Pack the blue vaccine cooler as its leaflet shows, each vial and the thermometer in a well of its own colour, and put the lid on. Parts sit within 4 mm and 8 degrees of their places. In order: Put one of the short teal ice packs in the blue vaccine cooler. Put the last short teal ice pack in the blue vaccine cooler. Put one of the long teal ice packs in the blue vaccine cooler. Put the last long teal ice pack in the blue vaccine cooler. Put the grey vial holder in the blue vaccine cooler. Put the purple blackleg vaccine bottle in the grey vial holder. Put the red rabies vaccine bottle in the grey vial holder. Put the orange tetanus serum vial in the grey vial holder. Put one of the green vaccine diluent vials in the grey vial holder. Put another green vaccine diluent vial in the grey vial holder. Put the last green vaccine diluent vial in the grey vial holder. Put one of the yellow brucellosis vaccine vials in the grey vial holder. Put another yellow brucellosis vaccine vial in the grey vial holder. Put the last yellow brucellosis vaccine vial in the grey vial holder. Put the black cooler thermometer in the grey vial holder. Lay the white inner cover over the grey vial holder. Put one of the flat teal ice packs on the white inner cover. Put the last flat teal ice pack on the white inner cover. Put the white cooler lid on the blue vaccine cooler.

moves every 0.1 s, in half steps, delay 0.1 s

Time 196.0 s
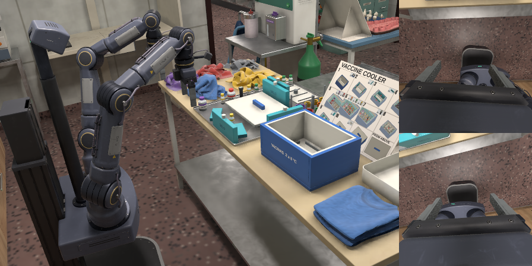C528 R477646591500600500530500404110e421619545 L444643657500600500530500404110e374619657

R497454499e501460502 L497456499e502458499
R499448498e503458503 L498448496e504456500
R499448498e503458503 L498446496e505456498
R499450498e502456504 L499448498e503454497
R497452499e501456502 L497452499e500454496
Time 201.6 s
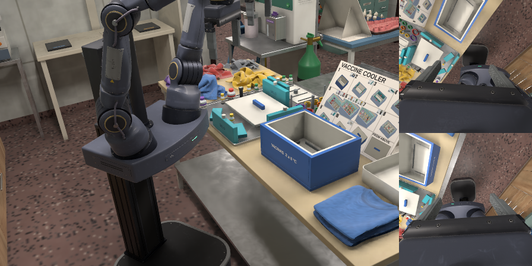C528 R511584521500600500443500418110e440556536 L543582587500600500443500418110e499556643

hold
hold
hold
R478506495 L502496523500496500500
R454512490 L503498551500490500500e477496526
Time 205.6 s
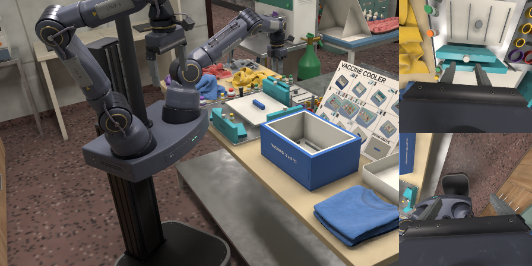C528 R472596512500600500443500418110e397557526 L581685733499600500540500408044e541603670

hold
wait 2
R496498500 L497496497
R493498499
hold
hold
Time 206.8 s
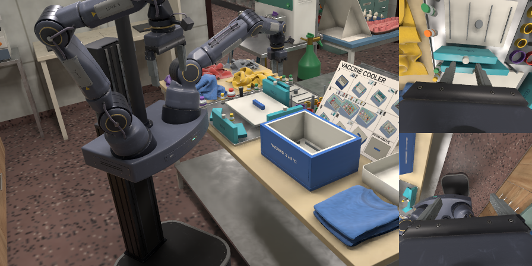C528 R471596512500600500443500418110e397557526 L581690733499600500540500408044e542606670

L499528498
L497524499
L497514499
L497504499
hold
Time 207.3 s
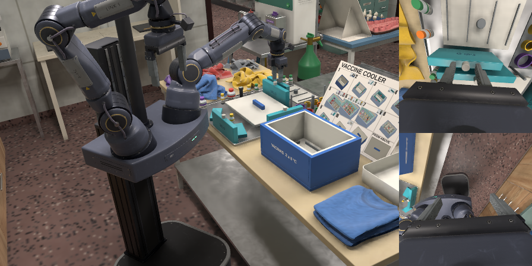C528 R471596512500600500443500418110e397557526 L581696733500600500540500408044e543608671

L497496499500498500460
L497498499500498500460
L497498499502500499460
hold
L497496499500500500460
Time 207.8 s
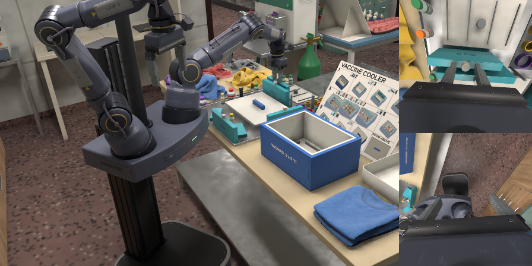C528 R471596512500600500443500418110e397557526 L581696733500600500541500409027e543608670

hold
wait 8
L496498502
hold
hold
hold
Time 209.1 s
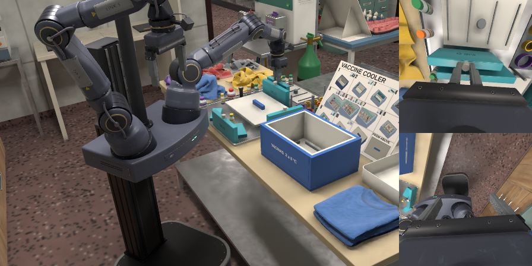C528 R471596512500600500443500418110e397557526 L581696733500600500541500409017e543608671

L497472499
L497442499
L498408501e486458489
L497388499e485456487
L498378496
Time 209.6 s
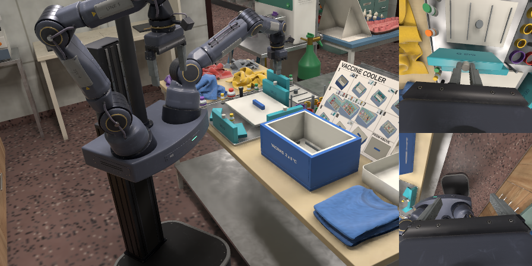C528 R471596512500600500443500418110e397557525 L581680733499600500541500409017e541601669

L500384489499502498500
L501410458499510498500
L504438421500520500500
L509464393500526500500
L506482387500528500500
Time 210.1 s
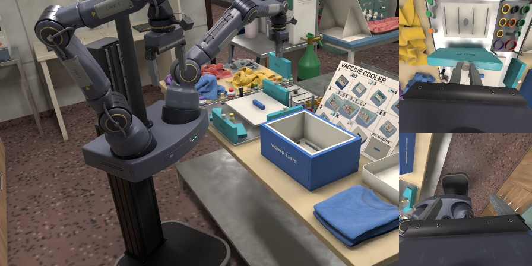C528 R471596512500600500443500418110e397557526 L582660719500600500530500405017e535585658

L506490383500528500500
L505490386500528500500e474452437
L507490385498528501500
L506490383498528501500
L505490386500526500500
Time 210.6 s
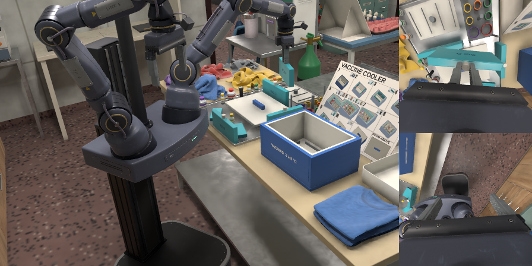C528 R472596512500600500443500418110e397557526 L584659689500600500505500400017e528572642

L507490385500528500500
L507490385498528501500
L508490387498528501500
L508490387499528498500
L508490382499528498500e482488460
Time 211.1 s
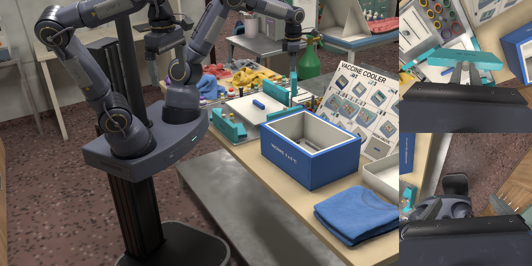C528 R471596512500600500443500418110e397557525 L587657659500600501479500402017e520566633

L506490383500526500500
L506490383498528501500
L506490387498528501500
L508490387500528500500
L508490387500528500500
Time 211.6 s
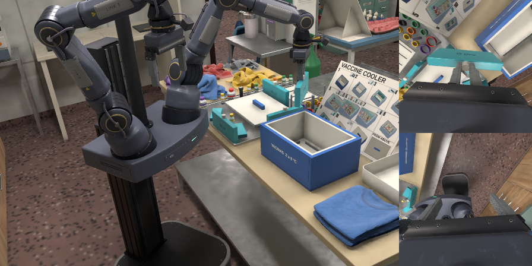C528 R471596512500600500443500418110e397557525 L589655629500600500456500410017e518565623

L507490385499528498500
L507490385499528498500
L508490387500528500500
L507492385498528501500
L508492387500526500500e510524445
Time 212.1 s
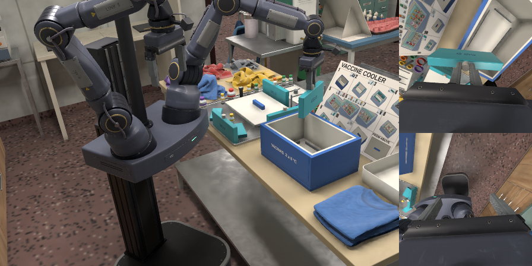C528 R471596511500600500443500418110e397557525 L591654598500600501434500424017e519568612

L507490385499528498500e511528442
L508490387499528498500
L507492389498528501500
L507492389500526500500
L508498391499526498500
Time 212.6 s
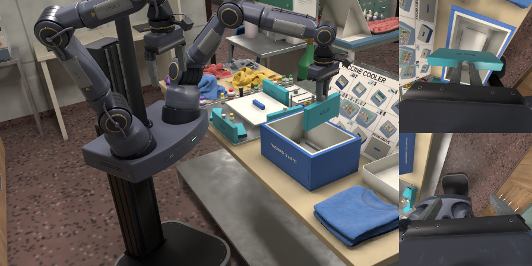C528 R471596511500600500443500418110e397557525 L594652565500600501417500445017e523577598

L507506394499526498500
L504522426500518500500
L503532463498510501500
L500524489497504499500
hold
